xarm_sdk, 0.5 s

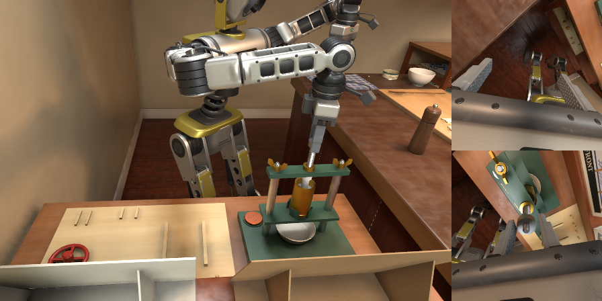R 503 -188 337, -1 0 -100, 56 -83 0, 37. L 318 256 411, 0 0 -100, 0 -100 0, 110. Base. Camera 775 -802 703, -57 63 -54, 72 69 5
right.set_servo_cartesian([503.3, -187.7, 336.9, -179.7, 0.2, 33.8])
right.set_gripper_position(286)
left.set_servo_cartesian([318.0, 256.3, 410.6, 180.0, 0.0, 0.1])
left.set_gripper_position(850)
base.move(0.0, 0.0, 0.0)

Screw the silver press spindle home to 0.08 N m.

right.set_servo_cartesian([503.4, -187.6, 336.7, -179.7, 0.2, 33.8])
right.set_gripper_position(162)
left.set_servo_cartesian([317.7, 256.2, 410.8, 180.0, 0.0, 0.1])
base.move(0.0, -0.1, 0.0)
